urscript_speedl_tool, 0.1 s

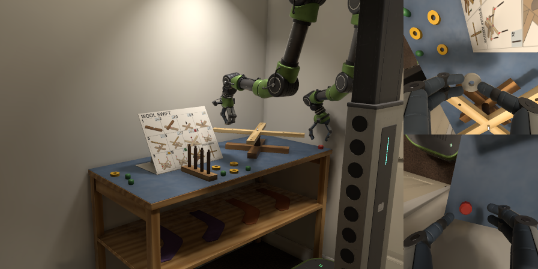R 689 485 2137, -4 100 3, -89 -5 45, 60, tips 0 -39 145, 12 38 147, -12 38 146. L 138 365 1929, 5 100 -6, -36 7 93, 21, tips 0 19 129, 12 -19 130, -12 -18 131. Base. Camera 1351, 0 21 98, 100 0 0

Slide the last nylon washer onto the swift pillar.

speedl(in_tool([-0.004, -0.023, 0.029, 0.06, 0.04, -0.20]), a=5) # right
rq_move(133) # right
set_thumb([0.000, 0.000, 0.000]) # right
set_index([0.000, 0.000, 0.000]) # right
set_middle([0.000, 0.000, 0.000]) # right
speedl(in_tool([-0.216, 0.093, -0.005, -0.06, 0.00, 0.40]), a=5) # left
rq_move(243) # left
set_thumb([0.000, 0.000, 0.000]) # left
set_index([0.000, 0.000, 0.000]) # left
set_middle([0.000, 0.000, 0.000]) # left
set_base([0.000, 0.000, 0.00])
